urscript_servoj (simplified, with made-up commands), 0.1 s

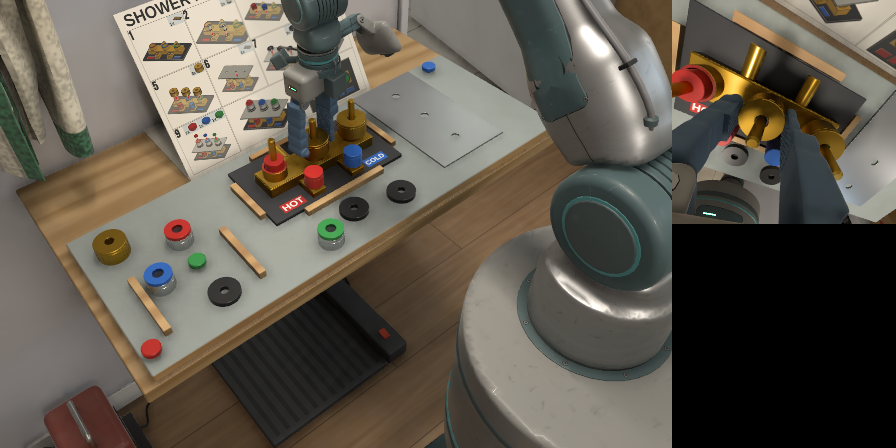R joints 0 41 103 0 36 169, 579 4 78, 0 0 -100, 21 -98 0, 51. Torso joints 185. Camera -152 469 773, 57 -38 -73, -58 -81 -4
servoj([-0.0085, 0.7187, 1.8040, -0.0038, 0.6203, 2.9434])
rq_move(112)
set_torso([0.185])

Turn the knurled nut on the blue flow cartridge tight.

servoj([-0.0120, 0.7180, 1.8066, -0.0182, 0.6163, 2.9868])
rq_move(83)
